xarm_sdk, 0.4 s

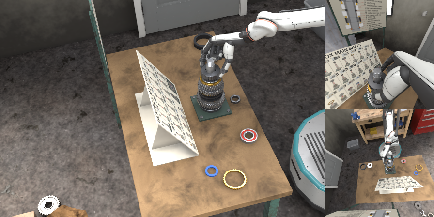R 771 -42 228, 47 32 -82, 57 -82 0, 46, tips 20 20 177, 20 113 178, 9 63 90, -14 59 81, -31 59 73. Camera 1065 1255 1510, -4 -66 -75, -98 15 -9
arm.set_servo_cartesian([771.1, -41.7, 227.7, 180.0, -34.5, 34.8])
arm.set_gripper_position(290)
arm.move_thumb(20.3, 20.0, 176.7)
arm.move_index(20.4, 112.9, 177.9)
arm.move_middle(9.2, 62.7, 90.4)
arm.move_ring(-14.0, 58.5, 80.7)
arm.move_little(-30.8, 58.9, 73.1)

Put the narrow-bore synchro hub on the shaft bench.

arm.set_servo_cartesian([770.9, -39.3, 316.2, 179.8, -34.6, 34.9])
arm.set_gripper_position(200)
arm.move_thumb(23.6, 55.9, 169.7)
arm.move_index(25.0, 75.2, 169.9)
arm.move_middle(9.2, 63.6, 88.8)
arm.move_ring(-14.0, 60.5, 79.1)
arm.move_little(-30.8, 59.8, 72.4)
